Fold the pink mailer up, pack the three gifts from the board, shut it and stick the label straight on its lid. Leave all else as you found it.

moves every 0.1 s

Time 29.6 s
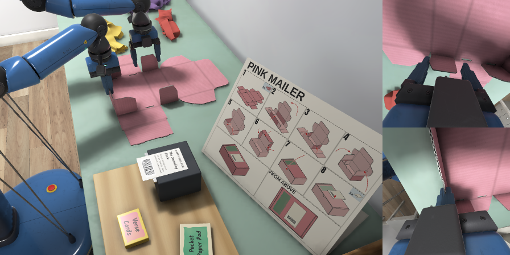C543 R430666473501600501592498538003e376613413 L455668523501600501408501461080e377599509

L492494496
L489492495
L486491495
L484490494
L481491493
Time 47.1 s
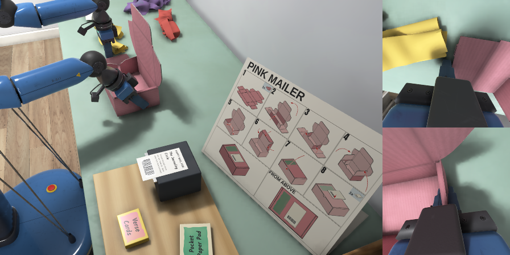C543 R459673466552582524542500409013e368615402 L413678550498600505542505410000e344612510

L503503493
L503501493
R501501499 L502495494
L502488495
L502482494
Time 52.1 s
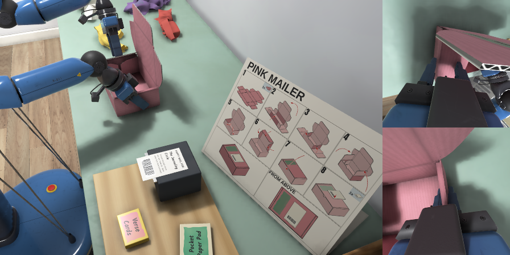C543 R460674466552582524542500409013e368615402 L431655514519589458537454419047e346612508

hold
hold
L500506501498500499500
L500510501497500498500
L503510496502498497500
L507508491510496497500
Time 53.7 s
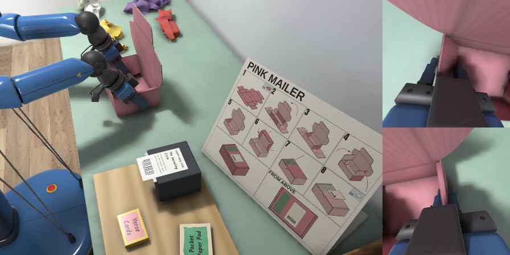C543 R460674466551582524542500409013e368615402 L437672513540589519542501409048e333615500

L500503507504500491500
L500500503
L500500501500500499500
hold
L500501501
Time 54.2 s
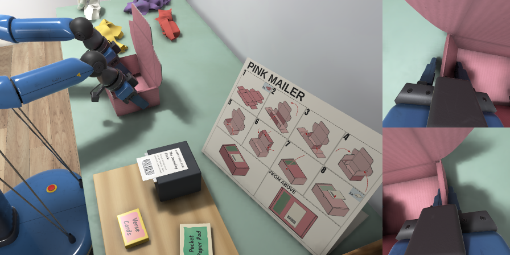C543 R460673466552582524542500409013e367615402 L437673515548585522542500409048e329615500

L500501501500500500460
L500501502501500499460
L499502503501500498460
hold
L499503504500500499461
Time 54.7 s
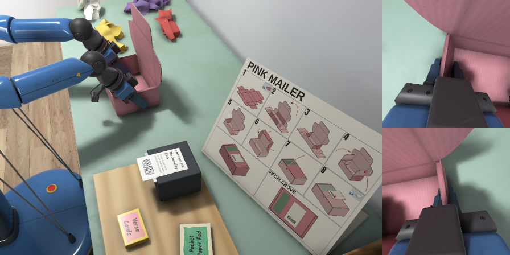C543 R460673466552582525542500409013e367615402 L437673514549584523542500409028e329615500

hold
L500502501
hold
hold
L500501500501500500500
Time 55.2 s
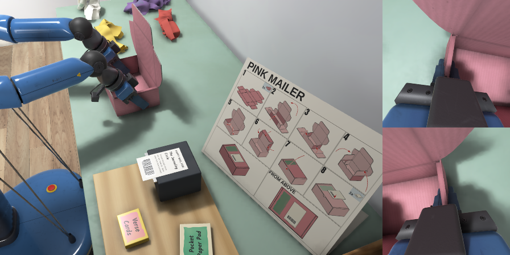C543 R460674466552582524542500409013e368615402 L436673516549584523542500409013e328615500

hold
hold
hold
hold
R501500500500500499519 L501502499501500499507
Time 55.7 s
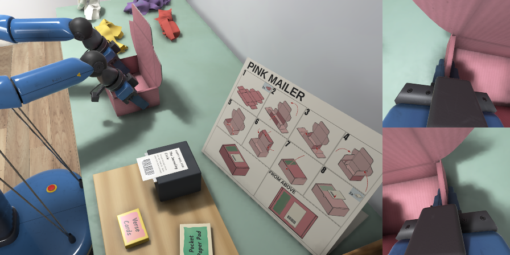C543 R460674466552582524542500409013e368615402 L436673516549584523542500409013e328615500

R501499500 L501503499
L501505499
R501499500501500499500 L501508499501500498500
L501510500502500497500
L500512500
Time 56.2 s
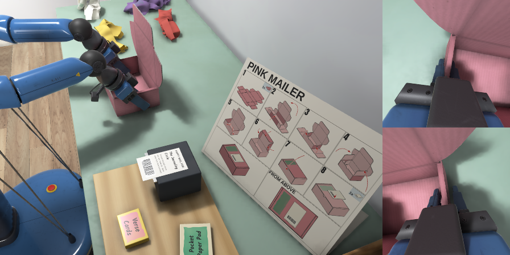C543 R459673466552582525542501409032e367615402 L437673516550583523542500409014e328615500

R501502500 L500514500501500498507
L500516500501500497500
hold
hold
L500514500
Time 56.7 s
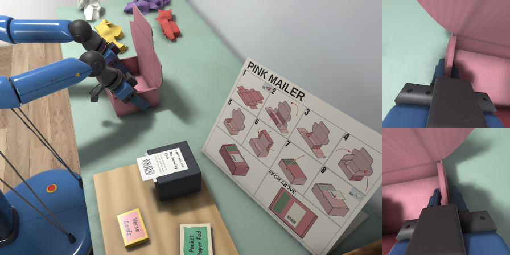C543 R459673466552582525542500409032e367615402 L437674516551583524542500409014e328615500

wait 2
R502500501500500500523 L500507500502500498540
L499501500502500498540
L500499499501500498540
R501500500 L500499499501500497540
L500499500501500497537
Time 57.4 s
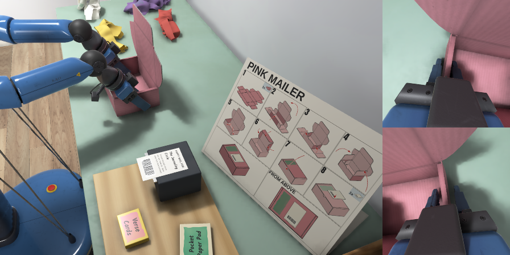C543 R460673466552582524542500409046e367615402 L437673516551582524542500409032e327615500

R501497500 L500499500
R501485500 L500487500
R501470500 L500471500
R501457496499500503500 L497456500499500502500
R501453491497500507500 L493450500498500507500
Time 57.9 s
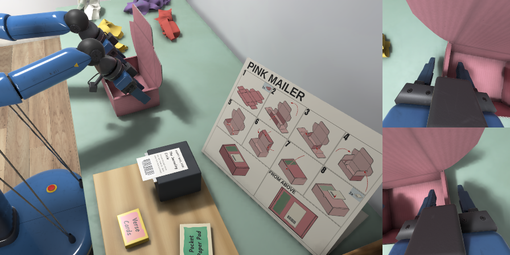C543 R460661465551583524542501409055e367615402 L436662516551583524542500409055e326615500

R503467481493502516500 L486464501494502516500
R505485472490503524500 L478484501490503524500
R506495469489503528500 L475494501489503528500
R506498469489504527500 L476497501489504527500
R504498475491503522500 L481498501491503522500
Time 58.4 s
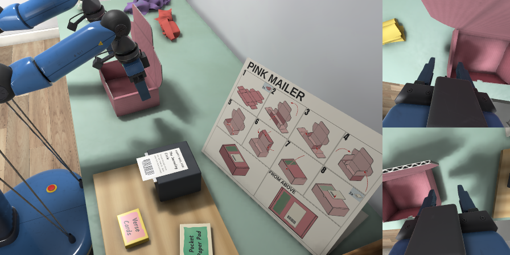C543 R463651451514599507537501407055e385612411 L425651516515599507537501407055e340614502

R502497482493502515500 L485498500493502516500
R500498490496501508500 L491498500496501509500
R499499497 L496499500
hold
hold
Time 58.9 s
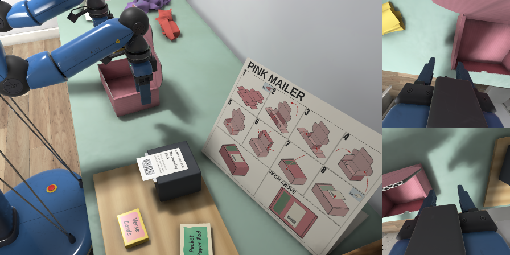C543 R463651446500600500535500406055e393609413 L421650516500600500535500406055e345613503

hold
hold
hold
R499500499
hold
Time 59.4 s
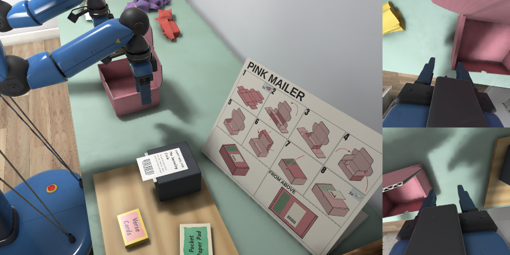C543 R463651446500600500535500406055e392609413 L421651516500600500535500406055e345613503

hold
hold
B500499500
B499492504
B498480511
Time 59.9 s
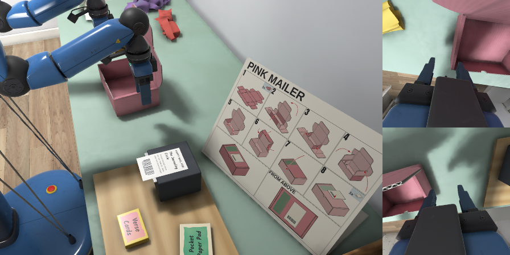C543 R463651446500600500536500407055e393609412 L421651515500600500536500407055e345613502

B497468518
B497462520
B497464519
B498472516
B499484509
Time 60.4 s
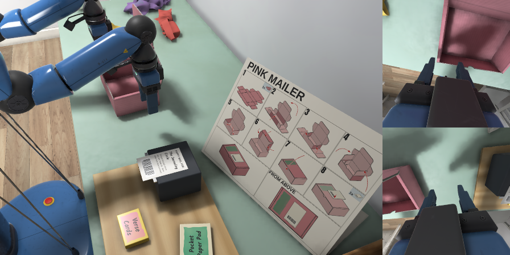C543 R469651436500600501542501409055e400609399 L421650502499600501542501409055e346613486

hold
hold
hold
hold
hold
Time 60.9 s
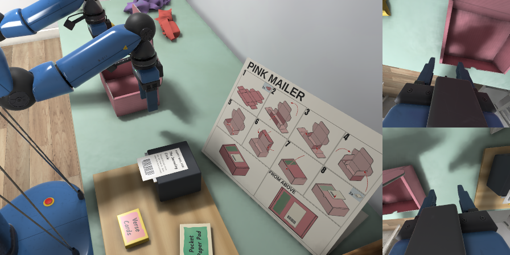C543 R468651438500600500542500409055e400609399 L421651504500600500542500409055e346613485

hold
hold
hold
hold
R500499498500499500530 L499500502
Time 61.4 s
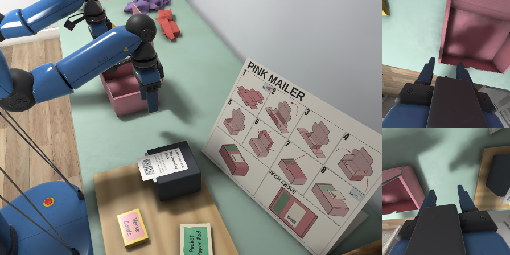C543 R468651438500600500542500409055e401609398 L421651504500600500542500409055e346613485

R505500483500494500500 L497499505
R511501466499489501500 L495499510
R517501452499484501500 L492500518
R520500444498480501500 L489500525
R520500441498478501500 L488500529
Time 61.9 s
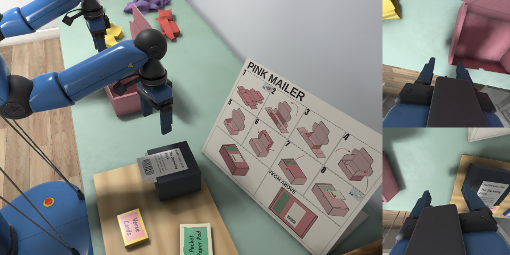C543 R477651414499600498566500425085e402609393 L417650513500600500542500409055e345613486

R521500440498478501500 L487500531
R521500439498478501500 L486500531
R521500438497478500500 L487500529
R521500438497478500500 L489500526
R521500438498478501500 L491499522
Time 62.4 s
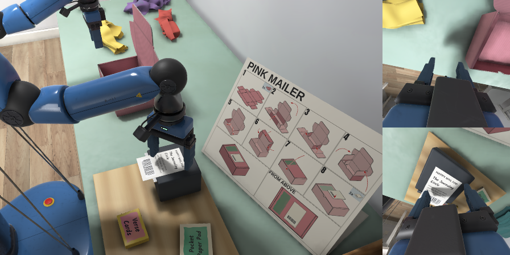C543 R488651381498600494591499459085e409607384 L410651529500600500542500409055e343613490

R522500439498478501500 L493499516
R522500439497478501500 L495500511
R522501439497479500500 L497500506
R520504442498480500500
R516518453498484500500
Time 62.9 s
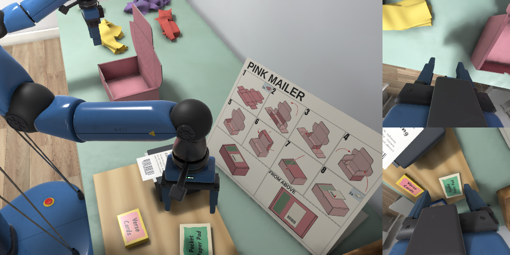C543 R500654348499600491600500497085e421600373 L408650533500600500542500409055e343613491

R511531467498489500500
R506534482
R502529493 L500500501
R501517499
R500505501500500499500
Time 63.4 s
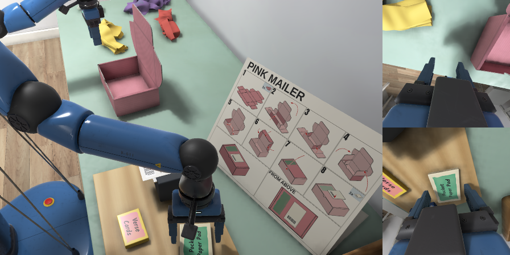C543 R502668341500599490600501504085e426597368 L408651533500600500542500409055e344613491

hold
hold
R500500500
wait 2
R500499499 L500499499
hold
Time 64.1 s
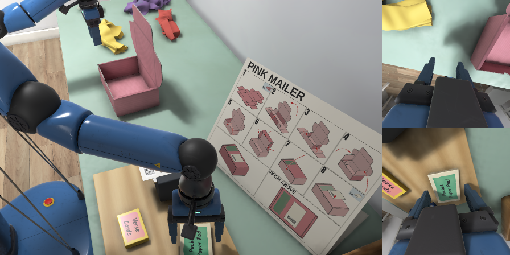C543 R502668341500599490600500504085e426597368 L408650533500600500542500409055e344613491

hold
hold
R500506498
R500513497499499500500
R500514497
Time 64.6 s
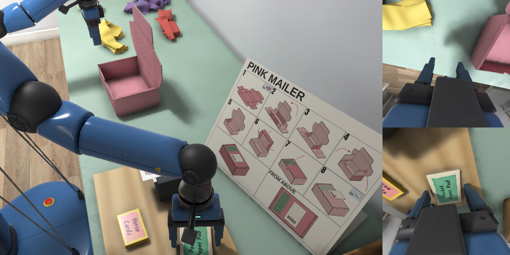C543 R502672340500599489600500505085e426596368 L408650533500600500542500409055e344613491

R500511498
R500506498
hold
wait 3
R500500501500500500480
hold
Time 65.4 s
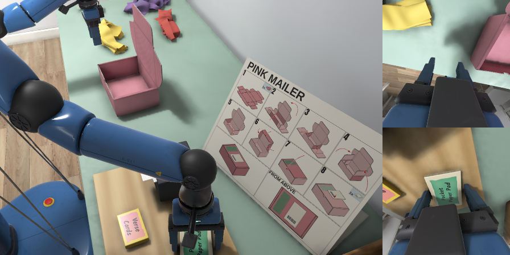C543 R502674340500599489600500505085e427595368 L408650533500600500542500409055e344613491

hold
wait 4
R500500499500500500492
hold
hold
hold
